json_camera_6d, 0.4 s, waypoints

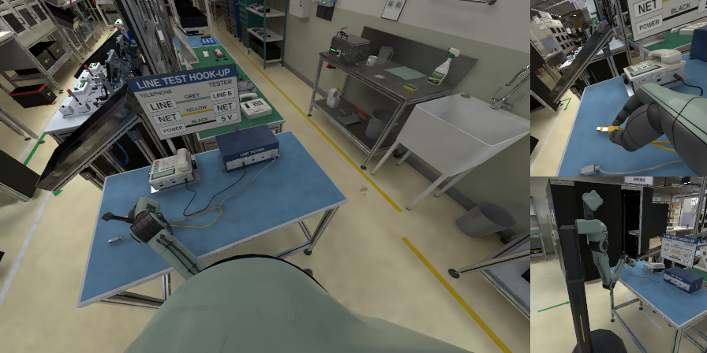R -529 158 703, -77 45 46, 2 -69 72, 0, tips 19 41 149, 22 67 151, 8 53 77, -13 50 69. Base. Head -12 50. Camera 716, 0 -64 -77
{"arm": {"position": [-0.529, 0.158, 0.703], "rotation": [-0.643, -0.562, -0.521, 0.021, -0.692, 0.721], "gripper": 0.000, "thumb": [0.019, 0.041, 0.149], "index": [0.022, 0.067, 0.151], "middle": [0.008, 0.053, 0.077], "ring": [-0.013, 0.050, 0.069]}, "base": [0.000, 0.000, 0.000], "head": [-0.201, 0.878]}

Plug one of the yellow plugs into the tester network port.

{"arm": {"position": [-0.438, 0.090, 0.696], "rotation": [-0.496, -0.791, -0.358, 0.149, -0.483, 0.863], "gripper": 0.000, "thumb": [0.021, 0.057, 0.144], "index": [0.025, 0.051, 0.145], "middle": [0.008, 0.053, 0.077], "ring": [-0.013, 0.052, 0.068]}, "base": [0.000, 0.000, 0.000], "head": [-0.201, 0.878]}
